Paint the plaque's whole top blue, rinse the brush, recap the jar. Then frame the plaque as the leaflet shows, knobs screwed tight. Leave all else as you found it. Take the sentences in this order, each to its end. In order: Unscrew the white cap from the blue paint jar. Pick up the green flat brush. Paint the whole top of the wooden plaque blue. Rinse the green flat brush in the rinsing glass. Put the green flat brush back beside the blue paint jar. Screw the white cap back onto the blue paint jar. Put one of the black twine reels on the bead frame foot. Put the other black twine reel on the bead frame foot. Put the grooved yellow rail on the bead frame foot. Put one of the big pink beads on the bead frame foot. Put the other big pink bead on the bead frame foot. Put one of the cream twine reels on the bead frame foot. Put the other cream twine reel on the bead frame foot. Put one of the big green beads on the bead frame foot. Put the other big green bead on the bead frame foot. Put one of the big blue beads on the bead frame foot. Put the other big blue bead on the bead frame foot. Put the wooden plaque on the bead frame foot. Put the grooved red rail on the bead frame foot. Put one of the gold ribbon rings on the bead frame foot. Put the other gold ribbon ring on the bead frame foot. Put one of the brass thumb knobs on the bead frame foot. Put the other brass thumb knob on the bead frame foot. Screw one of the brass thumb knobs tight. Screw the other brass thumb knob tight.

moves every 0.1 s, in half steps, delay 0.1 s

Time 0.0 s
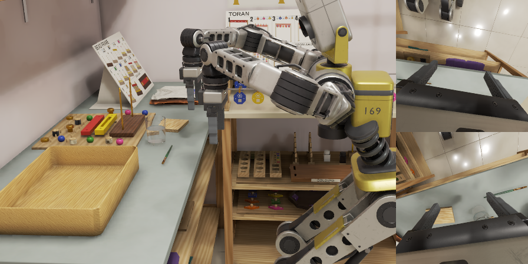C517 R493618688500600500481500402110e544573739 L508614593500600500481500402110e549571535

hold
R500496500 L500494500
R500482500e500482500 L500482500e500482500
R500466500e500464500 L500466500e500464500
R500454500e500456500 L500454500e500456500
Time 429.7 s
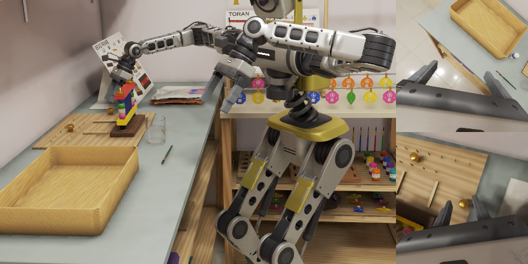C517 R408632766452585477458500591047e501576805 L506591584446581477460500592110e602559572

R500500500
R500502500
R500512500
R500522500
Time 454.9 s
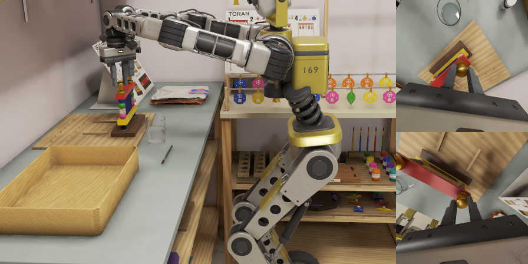C517 R434602740500600500439500580026e495562774 L431602700500600500412500453026e481554648

R499502499499596499500 L499502501500596500500
R499502499499596499500 L499502501500598500500
R499502499500598500500 L500502500500598500500
R499502499499598501500 L501502501500596500500
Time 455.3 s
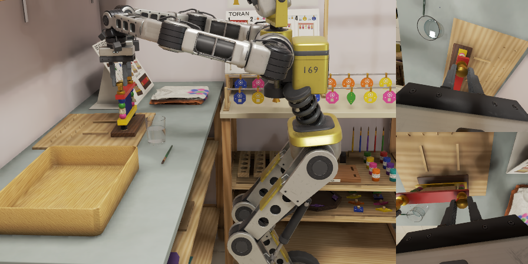C517 R434602740500600501508499600026e495562773 L431602700500600500403500524026e480556648

R499502499499596501500 L501502501500596500500
R499502499499596501500 L501502501500598500500
R496502499499598501500 L500502500500598500500
R496502499499598501500 L500502500500598500500
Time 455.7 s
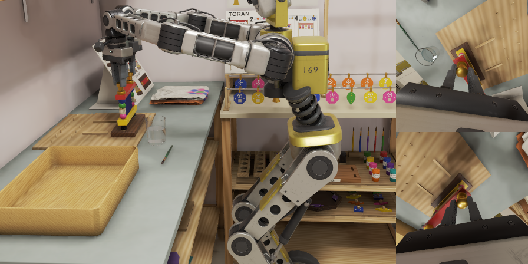C517 R434602740500600501573499568026e495561774 L431602700500600501445499584026e480557648

R497502497499596501500 L501502499497598500500
R497502497499596501500 L501502499499596501500
R497502497499598501500 L501502499500596500500
R499502499499598501500 L501502499499598499500
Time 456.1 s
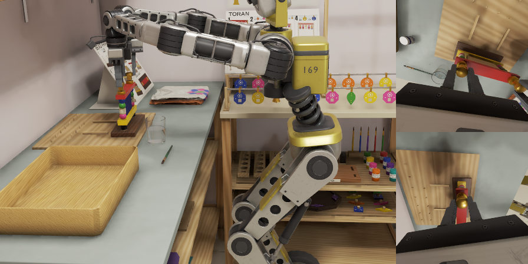C517 R434602740501600500600499500026e495561773 L431602700499600501516500599026e480558648

R499502499499596501500 L500502497499598499500
R499502499499590501500 L501502496499590499500
R499502499501556501500 L501502496499554499500
L500502494499518499500
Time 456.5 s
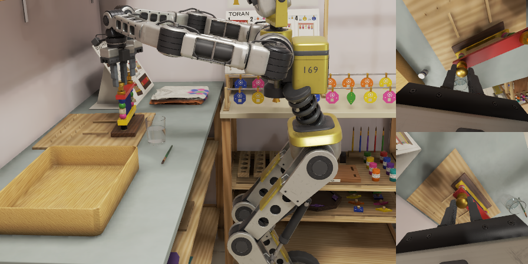C517 R434602740500600500577499437026e496561774 L431602700500600501575500566026e480559648

R499502499500502500500
hold
hold
R500502500501500501511 L500500497500498500511
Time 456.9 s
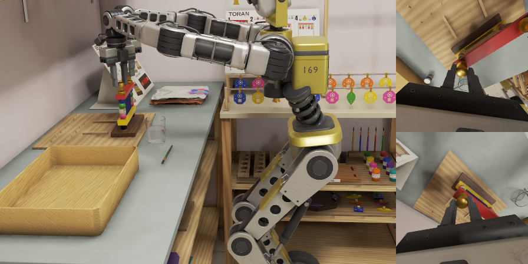C517 R433602740501600500575499434026e495561773 L431602700500600501578500563026e480559648

R501500501501492501500 L501500499500492500500
R501498501500458500500 L501498499499458499500e503488503
R500498500500422500500 L500498500499422499500
R500500500500406500500 L499498501499406501500
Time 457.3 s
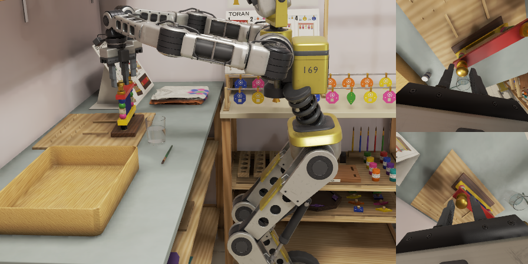C517 R434602740500600500588500452037e496561774 L431602700500600500562500579037e480557648

R500500500500404500500 L500502500500402500500
R499500501500404500500 L500500500500402500500
R499500501500402500500 L500500500500402500500
R500500500500402500500 L500500500500404500500
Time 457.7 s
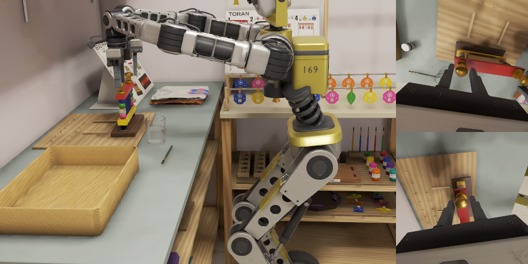C517 R434602740500600500597500524037e495561774 L431602700500600500492500600037e480556648

R500500500500404500500 L500500500500404500500
R500500500500404500500 L500500500500402500500
R500500500500402500500 L500500500500402500500
R500500500500402500500 L500500500500404500500
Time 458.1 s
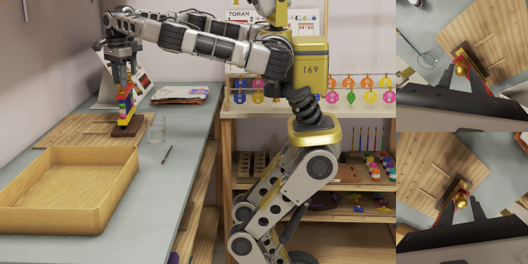C517 R434602740500600500555500584037e495562774 L431602700500600500426500567037e481555648

R500500500500404500500 L500500500500404500500
R500500500500404500500 L500500500500404500500
R500500500500404500500 L500500500500404500500
R500500500500402500500 L500500500500402500500
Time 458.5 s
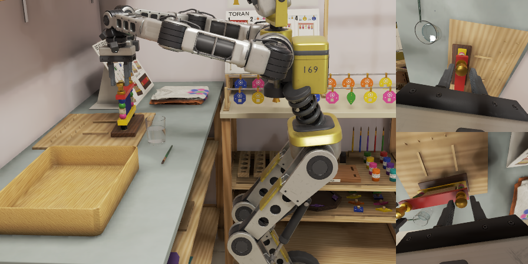C517 R434602740500600500483500599037e495562774 L431602700500600500400500500037e481554648

R500500500500410500500 L500500500500410500500
R500500500500444500500 L500500500500444500500
R500500500500488500488 L500500500501488499488
R500500500500540500500 L500500500501540499500
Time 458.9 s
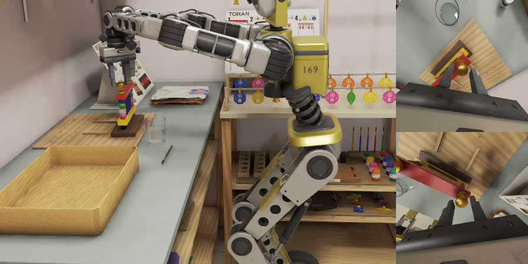C517 R434602740500600500436500577037e495562774 L431602700500600500414500450037e481554648

R500500500500578500500 L500500500500578500500
R500500500500594500500 L500500500499594501500
R500500500500598500500 L499500499500598500500
R499500501500598500500 L499500499500598500500
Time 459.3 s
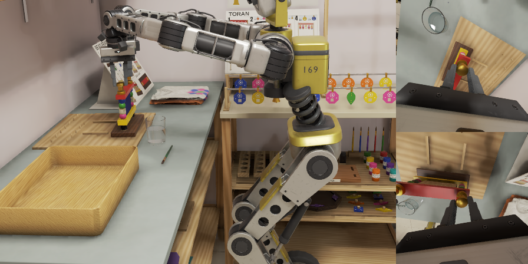C517 R434602740500600500499500600027e495562774 L431602700500600500401500515027e481555648

R499500501500598500500 L500500500500596500500
R500500503500598500500 L501500499500596500500
R500500503500598500500 L500500500500598500500
R499500504500598500500 L500500500500598500500
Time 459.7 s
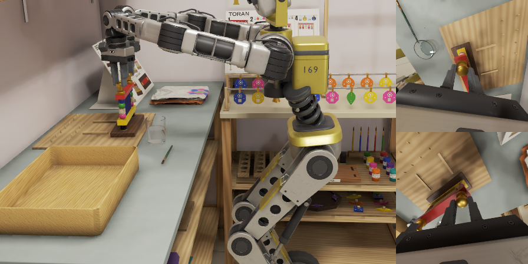C517 R434602739500600500567500574027e495562774 L431602700500600500438500578027e480556648

R499500504500596500500 L500500500500596500500
R502500504500598500500 L500500500500596500500
R502500504501598499500 L500500500500598500500
R500500506501598499500 L500500500500598500500
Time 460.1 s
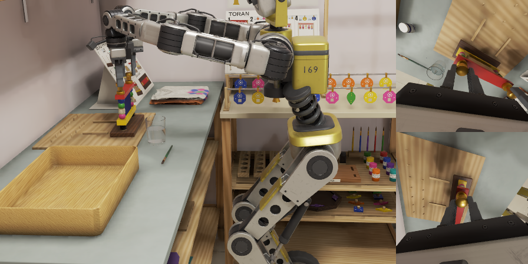C517 R434602739500600499598500518027e495562774 L431602700500600500498500600027e480557648

R499502504503598500500 L500502500500596500500
R502502504501598499500 L501502501500596500500
R502502504500590500500 L501502501500592500500
R502502504500556500500 L501502501501556501500
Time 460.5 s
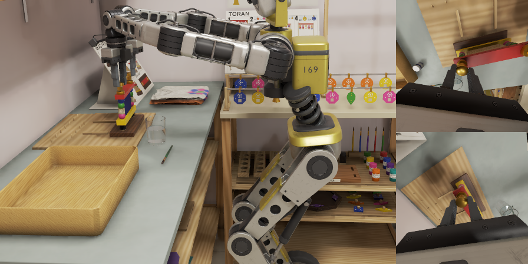C517 R433602739500600500585500447027e496561774 L431602700500600499566500575027e480558648

R502502504501512499510 L501502501503512500510
R500502503501462499500 L500502503501462499500
R500502503501422499500 L500502503499422499500
R502502504501404499500 L500498500500406500500
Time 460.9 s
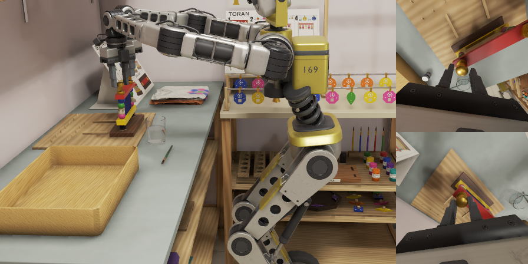C517 R433602739500600500587500451027e495561774 L431602700500600500562500579037e480558648

R502502504500400500500 L500498500500402500500
R500502503500400500500 L500500500500402500500e503488500
R500500500500400500500 L501500501500404500500
R501500499501402501500 L500498497500404500500
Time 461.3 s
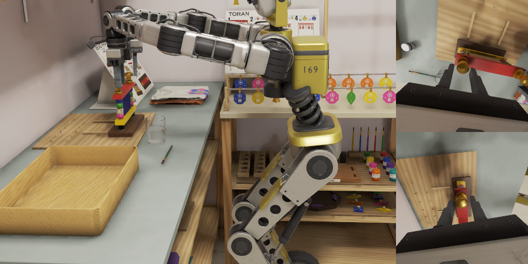C517 R433602740500600500597500524037e495562774 L431602700500600500492500600037e480556648

R500500500501404501500 L499500499500402500500
R500500500500404500500 L500500500500402500500
R500500500500402500500 L500500497500402500500
R500500500500402500500 L498500496499402499500
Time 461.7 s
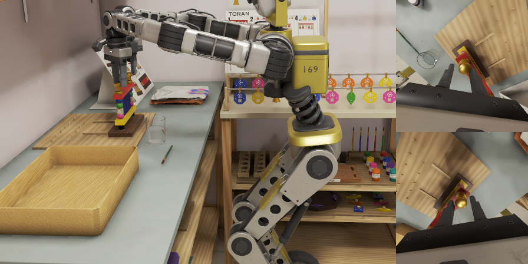C517 R434602740500600500555500584037e495562774 L431602701500600501426499568037e480555648

R500500500500404500500 L500500497499404499500
R500500500500404500500 L501500499500404500500
R501500499500402500500 L501500499500402500500
R500500497500402500500 L501500499499402499500
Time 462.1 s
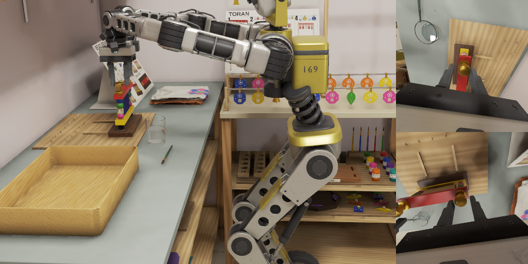C517 R434602740500600500483500599037e495562774 L431602700500600500400500500037e481554648

R500500500500410500500 L501500501499410499500
R500500500500446500500 L500500500500444500500
R500500500500488500488 L500500500500488500488
R500500500500538500500 L501500499500540500500
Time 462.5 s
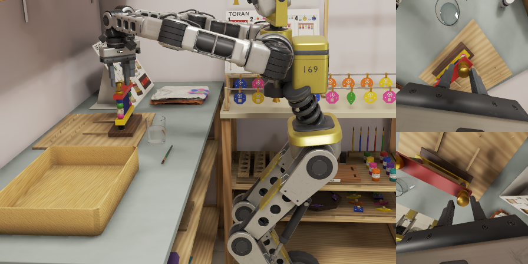C517 R434602740500600500437500577036e495562774 L431602700500600500414500450034e481554648

R500500500500578500500 L503500503500580500500
R500500500501596501500 L503500503501596499500
R499500501501598501500 L501500501501598499500
R499500501500598500500 L500500503500600500500
